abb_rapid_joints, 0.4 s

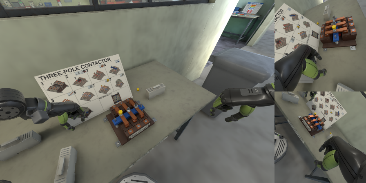R joints 129 88 -111 125 118 -71 -27, 335 -276 213, 0 0 -100, 43 90 0, 18, tips 15 24 124, 15 70 125, 6 44 74, -10 40 66, -21 39 60. L joints 52 103 -55 141 90 -51 23, 300 286 129, -15 -11 -98, -92 37 10, 20, tips 15 -22 125, 15 -71 126, 6 -43 74, -9 -40 66, -21 -39 60. Torso joints 412. Base. Camera 102 8 535, 72 7 -69, 9 -100 0
T_ROB_R: MoveAbsJ [128.8,88.1,-110.8,124.8,118.1,-70.6,-27.2], vmax, fine, tool0;
T_ROB_R: g_MoveTo 18.4;
T_ROB_R: Set_thumb [14.9,23.7,124.2];
T_ROB_R: Set_index [15.1,70.3,125.5];
T_ROB_R: Set_middle [6.0,43.8,74.5];
T_ROB_R: Set_ring [-9.8,40.2,66.1];
T_ROB_R: Set_little [-21.0,38.7,59.9];
T_ROB_L: MoveAbsJ [52.4,103.1,-54.6,141.0,90.4,-50.5,23.3], vmax, fine, tool0;
T_ROB_L: g_MoveTo 19.9;
T_ROB_L: Set_thumb [15.0,-22.3,124.6];
T_ROB_L: Set_index [15.4,-71.3,125.9];
T_ROB_L: Set_middle [6.3,-43.2,73.8];
T_ROB_L: Set_ring [-9.5,-39.9,66.1];
T_ROB_L: Set_little [-20.9,-39.2,59.9];
Set_torso [411.9];
Set_base [0.0,0.0,0.0];

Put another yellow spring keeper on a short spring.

T_ROB_R: MoveAbsJ [128.7,88.0,-110.8,124.8,118.0,-70.5,-27.2], vmax, fine, tool0;
T_ROB_R: g_MoveTo 18.0;
T_ROB_R: Set_thumb [15.0,23.6,124.2];
T_ROB_R: Set_index [14.8,69.6,125.3];
T_ROB_R: Set_middle [5.7,44.0,74.1];
T_ROB_R: Set_ring [-9.8,40.3,66.1];
T_ROB_R: Set_little [-20.7,38.6,60.0];
T_ROB_L: MoveAbsJ [56.3,120.7,-71.5,133.0,104.8,-37.2,0.8], vmax, fine, tool0;
T_ROB_L: Set_thumb [15.1,-22.4,124.6];
T_ROB_L: Set_index [15.4,-70.9,125.8];
T_ROB_L: Set_middle [6.2,-43.2,73.8];
T_ROB_L: Set_little [-21.2,-39.7,59.3];
Set_base [0.0,-0.1,0.0];
